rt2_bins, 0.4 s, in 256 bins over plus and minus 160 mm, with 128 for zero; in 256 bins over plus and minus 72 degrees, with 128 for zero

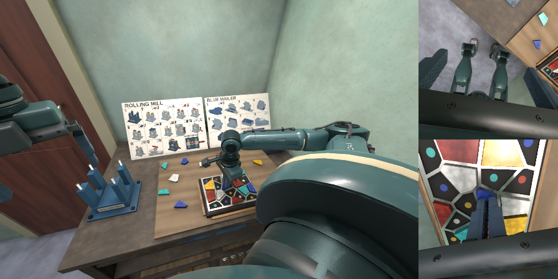R 322 -348 65, 0 0 -100, 96 -28 0, 4. L 414 44 336, 0 0 -100, 0 -100 0, 110. Base. Head -41 35. Camera 95 -57 534, 62 -54 -57, -66 -75 0

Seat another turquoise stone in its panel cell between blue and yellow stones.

0 171 148 150 128 128 146 153 128 128 128 128 128 128 0 128 128 128 128 128
